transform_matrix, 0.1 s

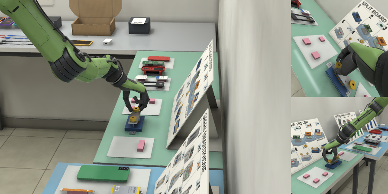R 372 -512 56, 2 -5 -100, 52 -85 5, 23, tips 15 26 125, 24 64 125, 6 64 125, -10 40 66. Base. Camera -1255 -899 869, 89 19 -42, 20 -98 -2
matrix: 0.854 0.520 0.024 0.372 0.521 -0.853 -0.046 -0.512 -0.003 0.052 -0.999 0.056; gripper: 0.023; thumb: 0.015 0.026 0.125; index: 0.024 0.064 0.125; middle: 0.006 0.064 0.125; ring: -0.010 0.040 0.066
base: 0.000 0.000 0.000

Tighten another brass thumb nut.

matrix: 0.854 0.520 0.025 0.372 0.520 -0.853 -0.047 -0.512 -0.003 0.053 -0.999 0.056; gripper: 0.018; thumb: 0.015 0.026 0.124; index: 0.024 0.058 0.125; middle: 0.006 0.058 0.125; ring: -0.010 0.040 0.065
